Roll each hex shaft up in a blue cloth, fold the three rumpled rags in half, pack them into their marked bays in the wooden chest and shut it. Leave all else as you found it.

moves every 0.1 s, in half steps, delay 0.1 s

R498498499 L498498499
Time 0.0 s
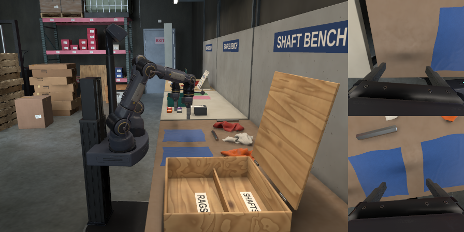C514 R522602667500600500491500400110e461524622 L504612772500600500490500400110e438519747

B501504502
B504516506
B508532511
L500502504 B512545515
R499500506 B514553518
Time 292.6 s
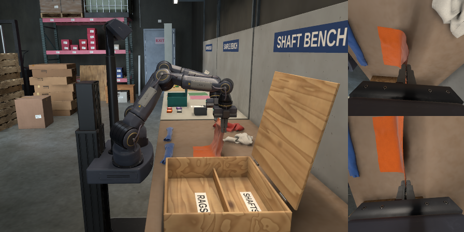C514 R562602579500600509600500500002e487537595 L562602634500591458600500500002e486528667

R525520499 L527520500
R525520499 L525520499
R523518498 L522518500
R514510498 L513510500
R504504500
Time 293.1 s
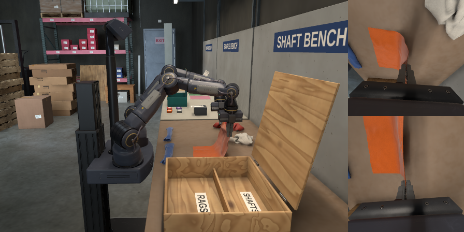C514 R569607579500600509600500500002e493541594 L569607634500591458600500500002e493533665

L498498499
hold
hold
hold
R484502501499500493500 L486502502500500491500
R470506502499502484500e454474528 L473506504501502485500
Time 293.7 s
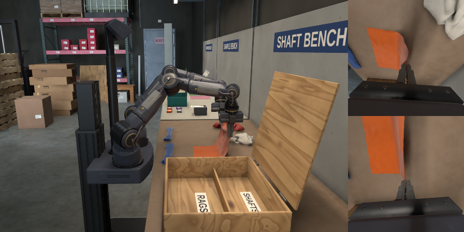C514 R568608579501600509600499500002e492540595 L568608634502591458600498500002e491531666

R460508504499502479500e442468531 L464508504501502480500
R462510503499502479500e443472525 L467510503501502480500
R465512502499502479500 L470514502501502480500
R465512502501502480500 L470512502501504480500
R465514502501502480500 L470512502501502480500
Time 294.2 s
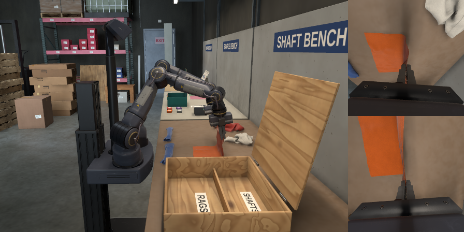C514 R559611580520598509598480498002e476532600 L560611635517589458598480497002e480524670

R465516502501502480500 L470514502499502479500
R467516503498502481500 L470516502498502481500
R467518503498502481500e456484507 L471518503500500482500
R467520503500500482500e459484501 L471520503500500482500
R467520503500500482500 L471520503500500482500
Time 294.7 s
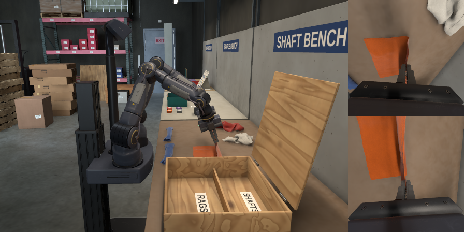C514 R550616581536593509593464497002e464527601 L553616636531585458593464496002e472521676

R470522502500500482500 L471522503500500482500
R470522502500500482500 L472522502500500482500
R470522502501500480500 L475522501500500482500
R471522503500500482500 L477522502500500482500
R474522502499500484500 L477522502500500482500
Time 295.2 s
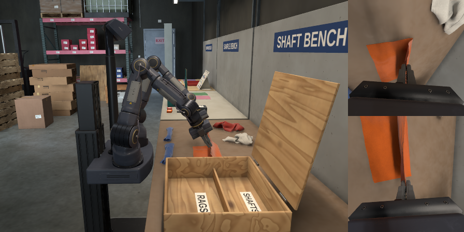C514 R543622582551586509586449496002e456521593 L546622637545579458586449496002e468521683

R475522501499500484500 L476520503501500485500
R479520501501500489500 L481516502501500489500
R480516499499500493500 L485512499500500491500
R482516500 L488512501499500493500
R485510499499500493500e535502370 L488510501499500493500
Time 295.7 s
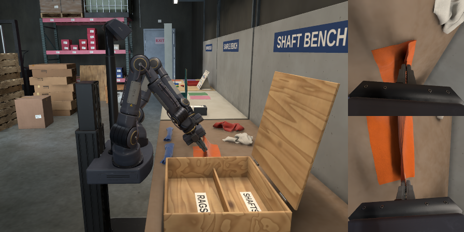C514 R538627582558581508582442497002e459516569 L542626637552574458581441496002e469525694

R487506498501500489500e534510385 L486514502500500491500
R486508502501500485500e531514426 L484518501502500487500
R481516506501500485500e533516463 L481522502500500487500
R481520506502500483500e538516483 L483520503499500484500
R483520503501500485500e537516494 L486518502498500486500
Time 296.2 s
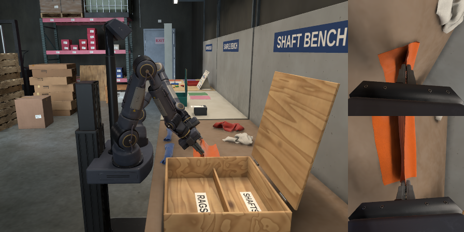C514 R534631582567574508574433496002e468519551 L538631638560568458574433496002e473535709

R483520503499498488500e537516499 L487518500499500488500
R486520502500500491500e538514506 L487518500500500491500
R487518500500500491500e538516508 L487518500500500491500
R487518500500500491500 L488518501500500491500
R488518501499500493500 L489518499501500494500
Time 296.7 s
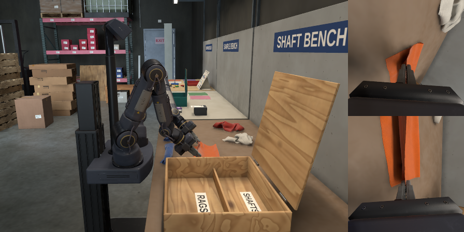C514 R531636583573567509568427497002e477523553 L535636638566562458568426497002e478545717

R490518502499500493500 L491516500501500494500
R491516500500500491500 L493516501499500493500
R494510499 L496510500499500493500
hold
hold
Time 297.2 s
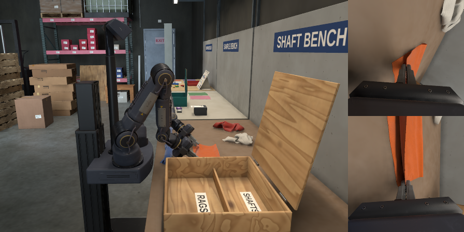C514 R529640583577564508564423497002e485527556 L534639638569559458564423497002e482553720

hold
R498500499500500500511 L498500499502500501511
hold
L498498499500500500500
hold
hold
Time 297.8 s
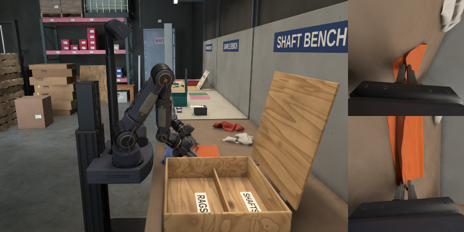C514 R529640583576564508564424497013e485527556 L534639638569559458564423496013e482552720

hold
hold
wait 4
Re494494521
Re486488545
Re482486558
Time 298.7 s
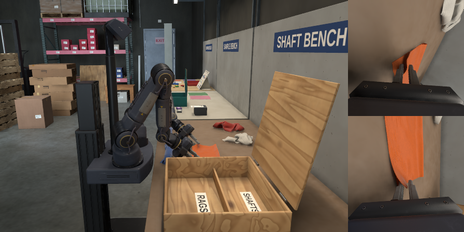C514 R529640583577564508564423497013e484526560 L534639638569559458564423496013e482552720

Re481488560
Re480492562
Re480494562
Re482496562
Re481500564
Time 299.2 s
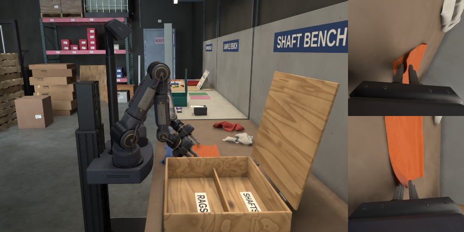C514 R529640583576564509564424497013e479524575 L534639638569559458564423496013e482552720

Re478504565
R498498499500500500500e475502557 L497498501
R490496497501500507500e471492521 L490496502501500507500
R483492494500500513500 L482494504500500513500
R480490492501500516500 L479490505501500516500
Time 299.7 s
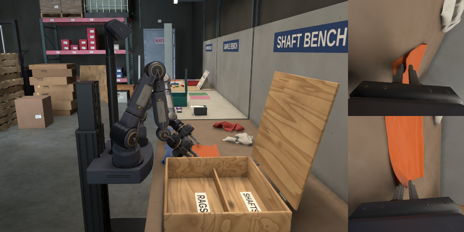C514 R528639583574566509567426497013e471523584 L533639639567562458567425496013e479548719

R479490494500500518500 L478488507500500518500
R477486493501500521500 L478486509501500521500
R477484493500500522500 L478484509500500522500
R480482492499500524500 L478482507501500525500
R483478494499500524500 L481478506501500525500
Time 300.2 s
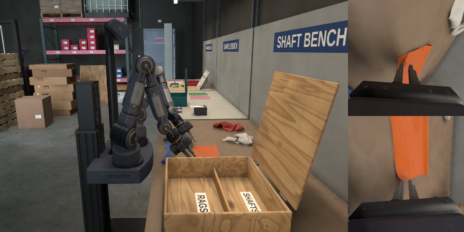C514 R523636581561578509579439497013e459516573 L528636641555572458579438496013e469533709

R488476494500500522500 L487476504500500522500
R491478495501500521500 L495474502499500520500
R495478497502500519500 L497474501498500517500
R495472497500500522500 L495466502499500520500
R493464496500500527500 L491464504501500525500
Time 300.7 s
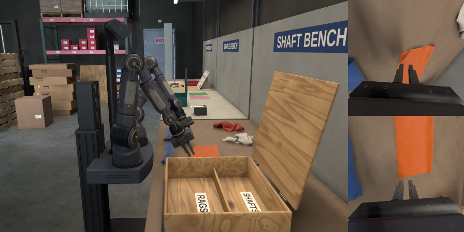C514 R521630580545589509589455497013e450514567 L526630642540581457589454497013e459520690

R493460496499502524500 L492462507508508524500
R493464496498506521500 L493468510515516519500
R496466500497508519500 L495470511520520513500
R496468503496508516500 L496470512521522511500
R498470504496506516500 L499470511520524510500
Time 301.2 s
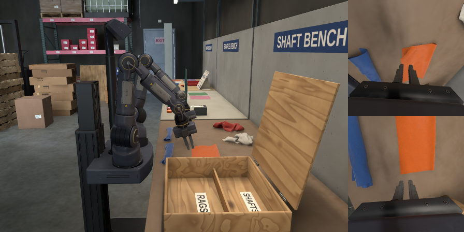C514 R520621580527596506596474493013e445513566 L524621644521591464594471483013e455517684

R500470504496506516500 L501470512520524510500
R502470505498508517500 L500472513521524511500
R501472507498508517500 L502474514520522510500
R503474508498506517500 L503474515520524510500e520502492
R503476511496506516500 L503474515520524510500
